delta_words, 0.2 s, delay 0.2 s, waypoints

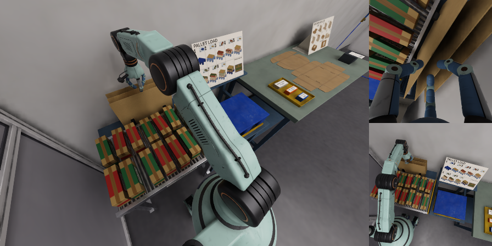R -258 480 590, -6 99 9, -52 -10 85, 32, tips 0 -25 147, 21 12 146, -21 12 146. Base. Head -31 55. Camera 748, 0 82 57, 100 0 0

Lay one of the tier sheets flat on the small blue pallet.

R down 10 ccw 1 open 1t500502500i499499500m501499500 B500500500 E500498
